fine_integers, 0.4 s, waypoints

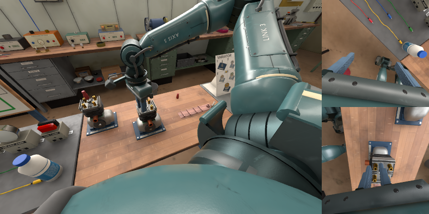R 385 -198 180, -1 0 -100, 100 -5 -1, 20. L 391 391 259, -1 0 -100, 21 -98 0, 110. Base. Head -40 45. Camera 92 -52 497, 54 -46 -71, -64 -77 0
38490,-19780,17988,-22696,-21645,54,2010,39064,39087,25886,31241,3281,-110,11000,0,0,0,-6995,7850

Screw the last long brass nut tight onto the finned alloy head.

38476,-19774,18054,-11379,-29239,-44,2010,39061,39094,25895,31241,3282,-108,11000,1,1,0,-6987,7851
